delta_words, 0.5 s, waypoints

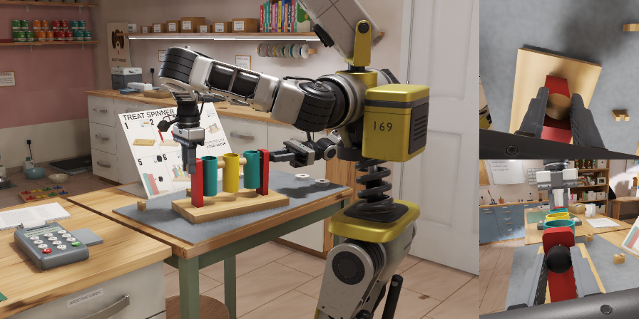R 102 380 1629, -86 0 -51, -50 -16 85, 27. L -146 379 1485, -1 100 0, -50 -1 87, 27. Base. Camera 1390, 0 23 97, 100 1 0

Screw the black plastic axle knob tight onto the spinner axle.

R left 6 near 4 tipaway 5 tipleft 3 close 4 L right 0 tipaway 0 close 27 B500500500
